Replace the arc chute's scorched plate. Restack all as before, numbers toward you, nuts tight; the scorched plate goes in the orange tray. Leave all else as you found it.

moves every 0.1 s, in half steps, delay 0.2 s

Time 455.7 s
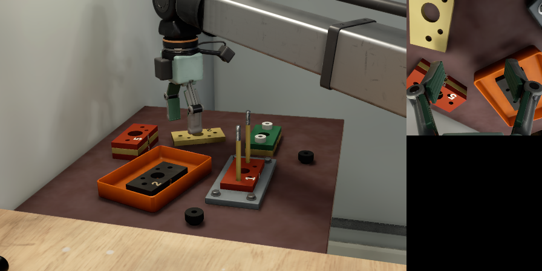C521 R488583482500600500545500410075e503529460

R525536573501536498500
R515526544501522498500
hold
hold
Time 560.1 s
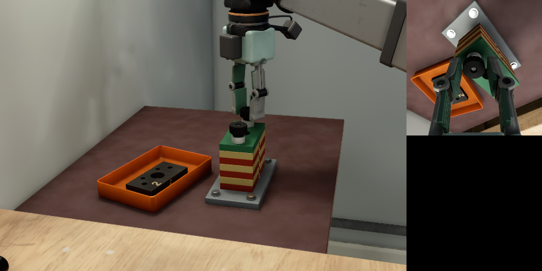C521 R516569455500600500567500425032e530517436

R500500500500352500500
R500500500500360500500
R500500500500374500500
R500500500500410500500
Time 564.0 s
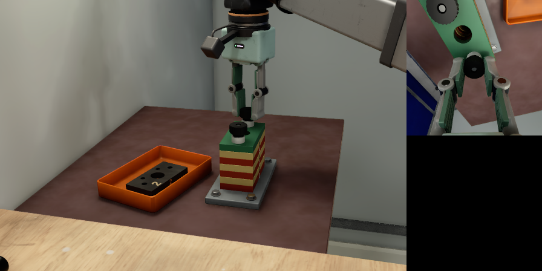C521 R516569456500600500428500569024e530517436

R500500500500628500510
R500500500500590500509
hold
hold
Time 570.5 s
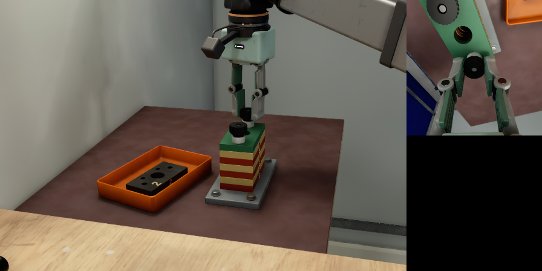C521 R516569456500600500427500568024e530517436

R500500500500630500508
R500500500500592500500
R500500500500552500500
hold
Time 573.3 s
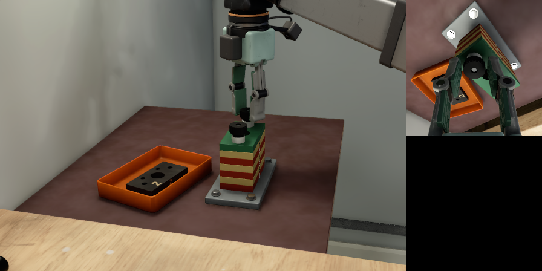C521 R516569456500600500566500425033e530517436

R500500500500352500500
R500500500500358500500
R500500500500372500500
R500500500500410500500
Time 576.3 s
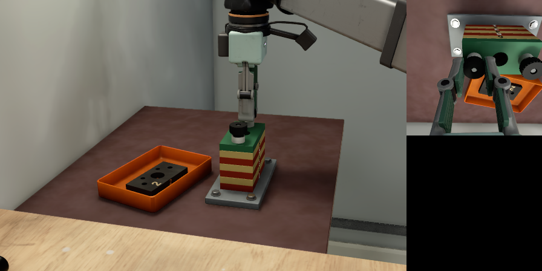C521 R516569455500600500477500403025e530518436

R500500500500648500500
R500500500500646500500
R500500500500648500500
R500500500499648502500
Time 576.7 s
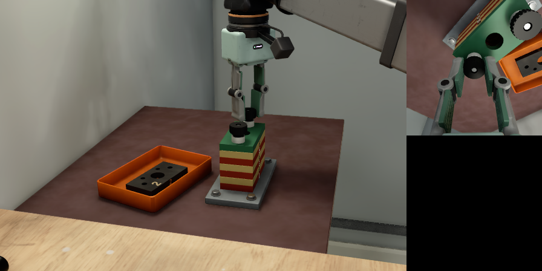C521 R516569456500600500409500459026e530518436

R500502500499648502500
R500502500500646500500
R500502500500648500500
R500500500500648500500
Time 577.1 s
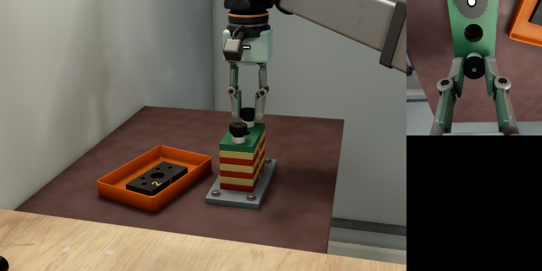C521 R516569455500600500407500537026e530518436

R500500500500648500500
R500500500500644500500
R500500500500630500500
R500500500500612500500
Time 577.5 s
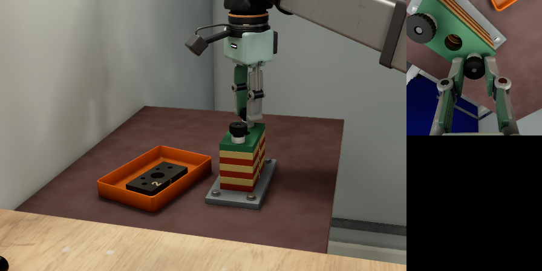C521 R515569455500600500463500593026e530518436

R500500500500586500500
R500500500500564500500
R500500500500540500500
hold
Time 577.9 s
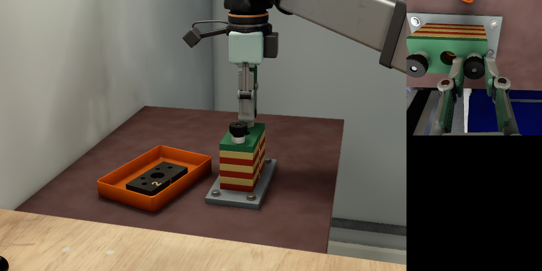C521 R515569456500600500526500597025e530518436

hold
hold
hold
R500500500500504500517
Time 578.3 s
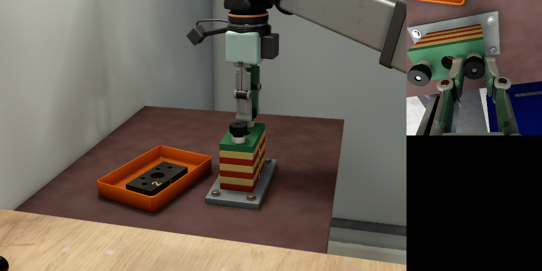C521 R515569456500600500541500591025e530518436

hold
hold
hold
R500496500
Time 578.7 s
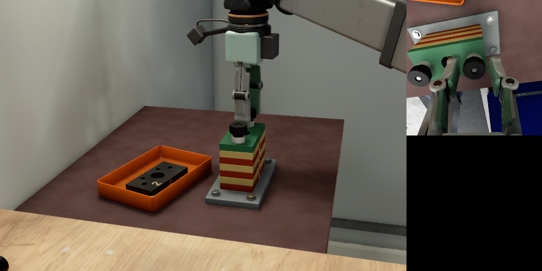C521 R515569456500600500542500591042e530518436

R500476500
R501454498500496500500
R507438495500480500500
R513436490500456500540
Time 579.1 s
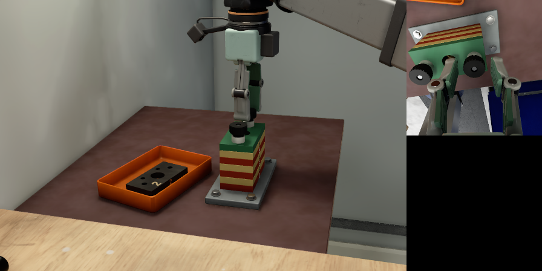C521 R515567456500600500543500590042e530517436

R524450484500422500540
R532468477500394500540
R540482474500372500539
R542490472500362500500
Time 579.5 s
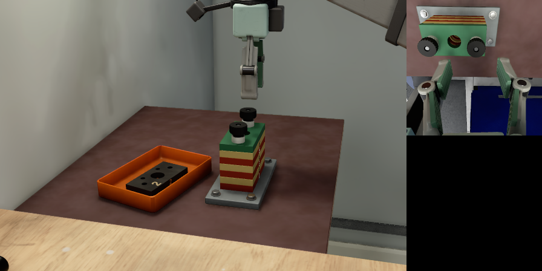C521 R517559454500600500523500597057e532508435

R543494471500358500500
R543496471500356500500
R543496471500356500500
R543496471500354500500
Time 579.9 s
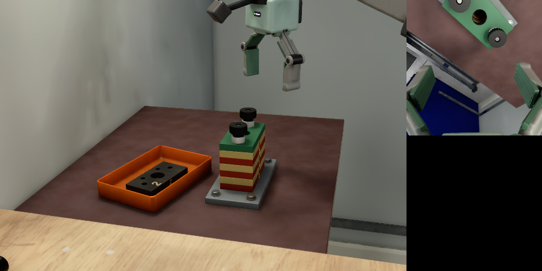C521 R525556449500600500444500583096e538507430

R543494471500354500500
R543494471500356500500
R543494471501356498500
R543496471501360498500
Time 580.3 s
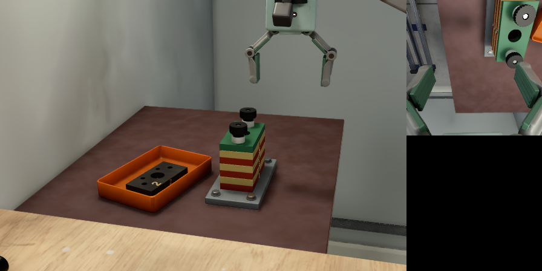C521 R532555444499600500401499516096e545506425

R537496474501372498500
R532496477498392499500
R520498485498428499500
hold
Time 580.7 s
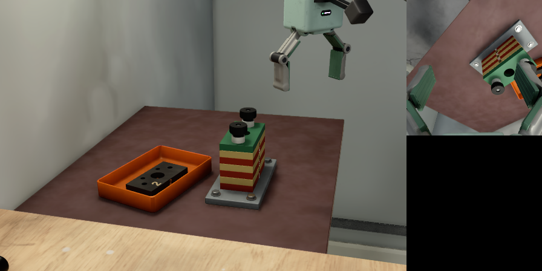C521 R538555440500600501418500443096e551506420

R504500498500486500500
hold
hold
hold
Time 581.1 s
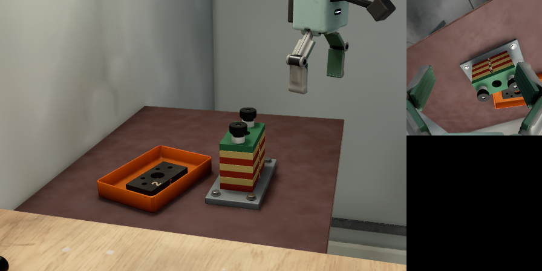C521 R540555439500600500433500426096e553506419

hold
hold
hold
hold
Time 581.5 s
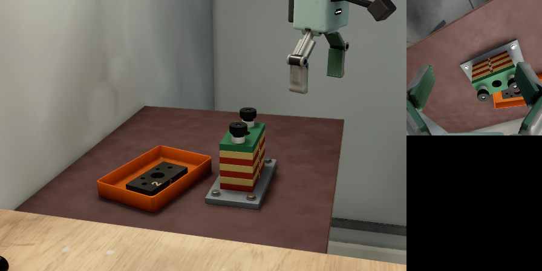C521 R540554439500600500433500425096e554506419

hold
hold
hold
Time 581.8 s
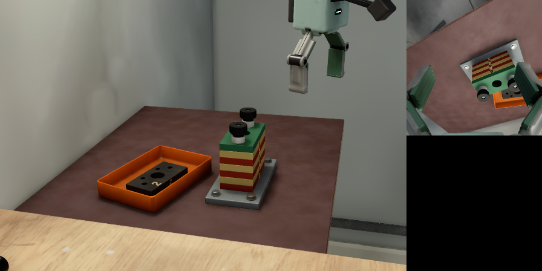C521 R540554439500600500433500426096e554506419

hold
hold
hold
hold
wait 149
done
